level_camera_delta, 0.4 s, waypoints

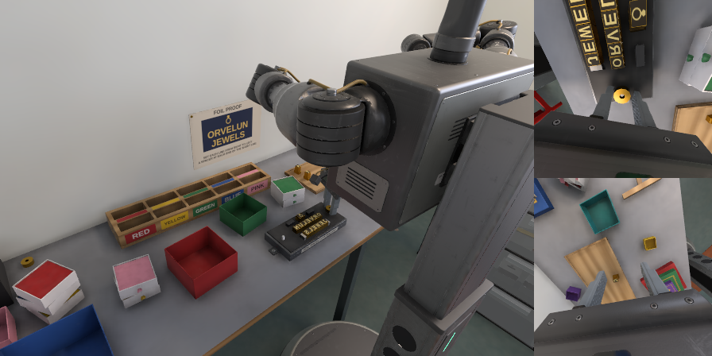R 506 511 1159, 0 100 0, 50 0 -86, 60. L 232 654 828, 0 100 0, -33 0 94, 33. Base. Camera 703, 2 55 83, 100 -4 0

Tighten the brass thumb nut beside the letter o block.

R500500500 L500499500500390500500 B500500500
